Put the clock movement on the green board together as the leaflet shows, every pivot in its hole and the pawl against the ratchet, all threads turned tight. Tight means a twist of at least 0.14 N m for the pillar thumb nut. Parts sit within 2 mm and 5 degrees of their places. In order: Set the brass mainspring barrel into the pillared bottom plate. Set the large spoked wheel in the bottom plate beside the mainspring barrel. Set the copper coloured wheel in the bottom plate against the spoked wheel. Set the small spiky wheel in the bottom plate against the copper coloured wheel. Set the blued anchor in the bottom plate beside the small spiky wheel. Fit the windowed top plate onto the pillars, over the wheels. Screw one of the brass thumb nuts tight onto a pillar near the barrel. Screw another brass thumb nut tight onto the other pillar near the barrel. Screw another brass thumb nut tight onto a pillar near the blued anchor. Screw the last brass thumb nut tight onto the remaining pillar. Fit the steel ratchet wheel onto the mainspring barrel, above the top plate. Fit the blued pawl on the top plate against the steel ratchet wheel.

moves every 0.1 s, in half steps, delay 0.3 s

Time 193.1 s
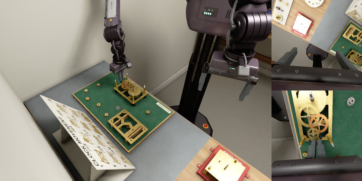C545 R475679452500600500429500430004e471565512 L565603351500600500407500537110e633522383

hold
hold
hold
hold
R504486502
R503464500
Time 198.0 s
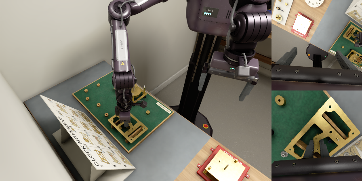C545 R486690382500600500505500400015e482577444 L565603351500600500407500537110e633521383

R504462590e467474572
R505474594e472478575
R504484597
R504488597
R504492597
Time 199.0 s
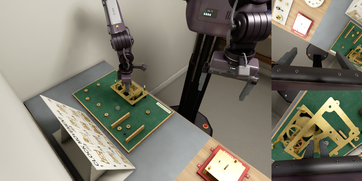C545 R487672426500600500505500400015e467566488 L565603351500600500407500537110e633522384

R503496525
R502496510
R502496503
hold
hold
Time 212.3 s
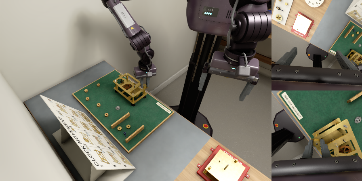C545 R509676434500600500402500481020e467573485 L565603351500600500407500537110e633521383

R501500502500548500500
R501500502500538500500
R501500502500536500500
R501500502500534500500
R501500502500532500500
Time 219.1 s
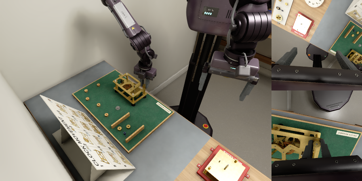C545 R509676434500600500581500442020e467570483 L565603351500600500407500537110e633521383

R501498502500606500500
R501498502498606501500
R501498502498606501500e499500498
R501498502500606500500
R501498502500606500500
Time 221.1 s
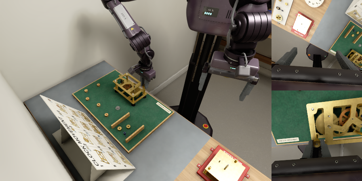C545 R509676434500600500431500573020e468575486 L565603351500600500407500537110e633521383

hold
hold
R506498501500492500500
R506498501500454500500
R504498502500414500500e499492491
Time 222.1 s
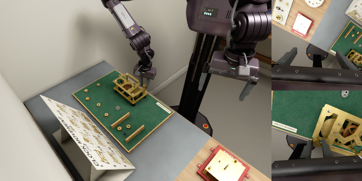C545 R509676434500600500406500535026e467573486 L565603351500600500407500537110e633522383

R503498500500394500500
R501500502500394500500
R501500502500394500500e499492491
R501498502498394501500
R503498500498394501500
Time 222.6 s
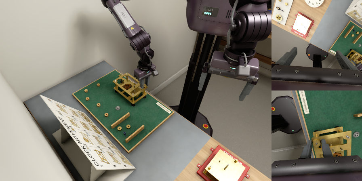C545 R509676434500600500428500431026e467573485 L565603351500600500407500537110e633521383

R504498502501396502500
R503498500501394502500
R503498500500394500500
R503498500500394500500e499490491
R502498503500394500500
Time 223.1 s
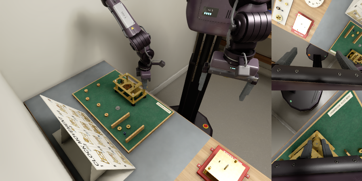C545 R509676434500600500521500402026e467571484 L565603351500600500407500537110e633522383

R502498503500394500500
R504500502500396500500
R503498500500396500500
R503498500501394502500e500492486
R503498500500394503500
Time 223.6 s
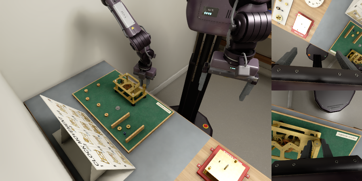C545 R509676434500600500594500467026e467570483 L565603351500600500407500537110e633521383

R503498500500394500500
R502498503500394500500
R501498502500394500500e499488488
R501498502500394500500
R503498500500394500500
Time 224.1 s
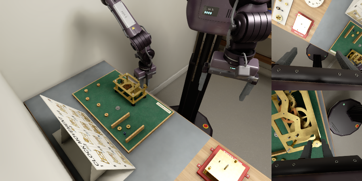C545 R509676434500600500578500563026e467568482 L565603351500600500407500537110e633521383

R504498502501402502500
R503498500501440502500
R503500500500480500500
hold
R502498503
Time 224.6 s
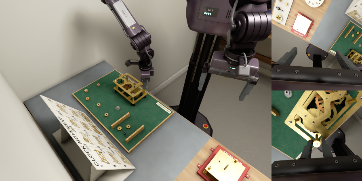C545 R509676434500600500498500600026e467566480 L565603351500600500407500537110e633522383

R501498502500500500474
hold
hold
hold
hold
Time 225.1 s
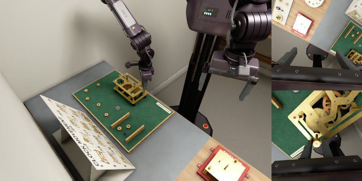C545 R509676434500600500481500598026e467566480 L565603351500600500407500537110e633522383

hold
R504498502500508500500
R504498502500546500500
R504498502500586500500
R504498502500602500500e500504497
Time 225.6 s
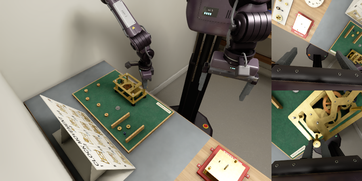C545 R509676434500600500481500598020e467566480 L565603351500600500407500537110e633522383

R503498500500604500500
R503498500500606500500
R503498500498606501500
R503498500498606501500e498504501
R503498500498606501500
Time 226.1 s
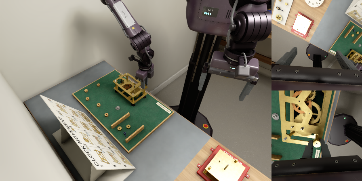C545 R509676434500600500561500579020e467568481 L565603351500600500407500537110e633521383

R503498500498606501500
R502498499498606501500
R502498499498606501500e499502498
R500498500497606500500
R500498500500606500500
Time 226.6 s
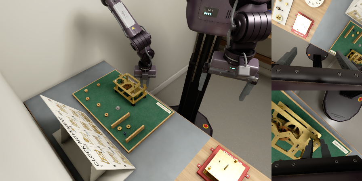C545 R509676434500600500599500489020e467570482 L565603351500600500407500537110e633522383

R500498500500606500500
R500498500498606501500e500502497
R500498500498606501500
R500498500498606501500
R500498500498606501500
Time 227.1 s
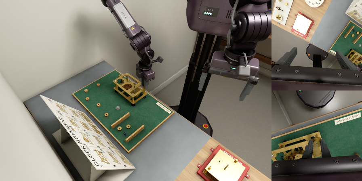C545 R510676434500600500552500415020e467571484 L566603351500600500407500537110e633521383

R500498503498606501500
R500498503500606500500e498500501
R500498503500606500500
R500498503500606500500
R500498503500606500500
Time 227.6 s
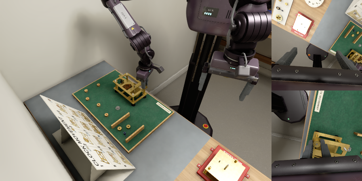C545 R510676434500600500455500411020e467573485 L565603351500600500407500537110e633522383

R500498503500606500500
R501496504500606500500e500500497
R502496503500606500500
R501496502500604500500
R501496502500598500500
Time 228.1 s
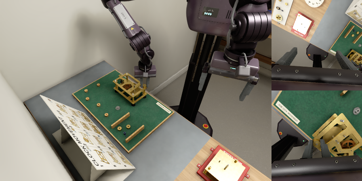C545 R509676434500600500400500503020e467574486 L565603351500600500407500537110e633522383

R501496502500562500500
hold
hold
hold
R501496502500500500510
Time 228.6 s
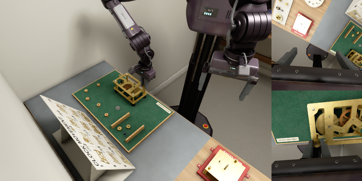C545 R509676434500600500430500571020e468575486 L565603351500600500407500537110e633522383

R501496502500500500506
hold
hold
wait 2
R504500502
hold
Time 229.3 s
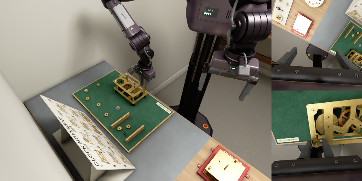C545 R509676434500600500431500572026e468575486 L565603351500600500407500537110e633522383

R504492502
R504482502
R503482500498476501500
R503490500500434500500e500492493
R501496502501406502500e499492488
R501498502501398502500
R504498502500398500500
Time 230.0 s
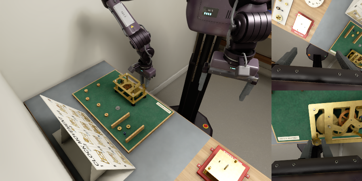C545 R509673434500600500425500567026e467574487 L565603351500600500407500537110e633522383

R503498500500398500500
R503498500500396500500
R503498500500396500500e499492491
R502498503501398502500
R503498500500398503500
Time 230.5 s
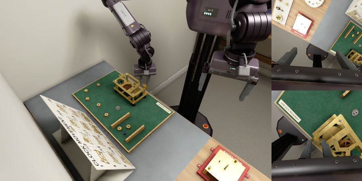C545 R509673434500600500401500488026e467573486 L565603351500600500407500537110e633522383

R503500500500396500500
R503498500500398500500
R502498503500398500500
R502498503500396500500e500490490
R503498500500398500500
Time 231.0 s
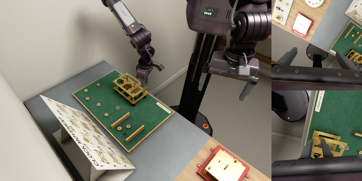C545 R509673434500600500456500410026e467571485 L565603351500600500407500537110e633521383

R503498500500398500500
R503500500498420501500
R503498500498462501500
hold
hold
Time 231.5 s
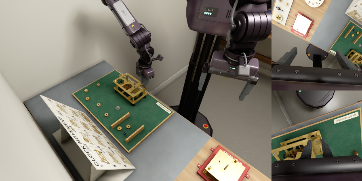C545 R509673434500600500559500420026e467570485 L565603351500600500407500537110e633521383

hold
R501500502500502500485
hold
R503498500
hold
R503500500
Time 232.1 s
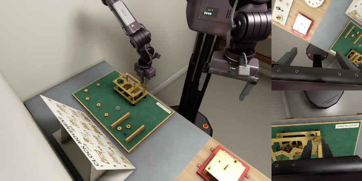C545 R509673434500600500572500430026e467570485 L565603351500600500407500537110e633521383

R504506502
R502510503
R501512502
R501514502
R501516502
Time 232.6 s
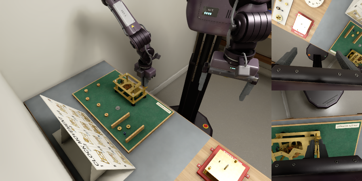C545 R509674434500600500572500430011e467570485 L565603351500600500407500537110e633521383

R501518502500516500500
R501518502500548500500
R501518502500570500500
R501516502500576500500
R501516502499576498500
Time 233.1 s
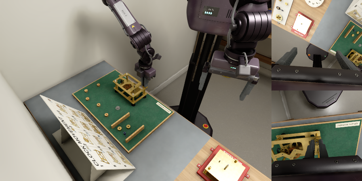C545 R509674434499600500564500423011e467570484 L566603351500600500407500537110e633521383

R501516502499576498500
R501516502500576500500
R501516502500576500500
R501518502500578500500
R503516500498578501500
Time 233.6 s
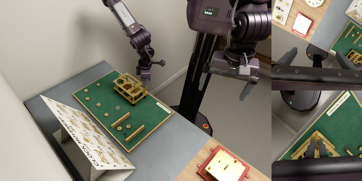C545 R509674434500600500499500400011e467572485 L566603351500600500407500537110e633522383

R503516500498576501500
R503516500499576498500
R503518500499578498500
R503516500498576501500
R503516500498576501500
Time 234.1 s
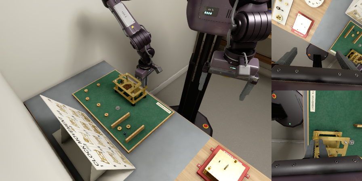C545 R509674434500600500433500426011e467574486 L566603351500600500407500537110e633522383

R502516499500578500500
R502518499500578500500
R500518497498578501500
R499516498498578501500
R499516498498578501500
